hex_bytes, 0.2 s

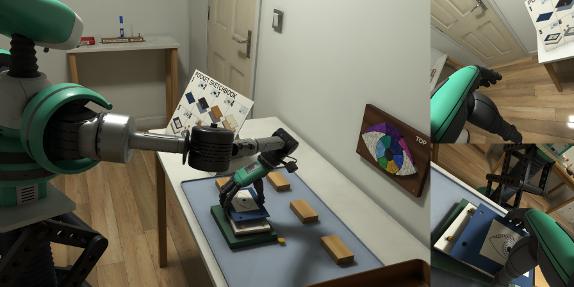R 111 706 995, -2 100 -3, -97 -3 -24, 96, tips 0 -11 121, 22 107 121, 3 106 122, -15 108 118, -29 106 101. L -550 384 1505, 0 100 0, -69 0 -72, 96, tips 15 12 123, 21 -106 124, 4 -106 125, -13 -107 122, -28 -104 102. Base. Camera 771, 2 45 89, 100 -3 0

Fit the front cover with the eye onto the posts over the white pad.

89E80281882580A85817A800800800800800800800800800800800800800800800800800800800800800000800800800800800800800800800800800800800800800800800800
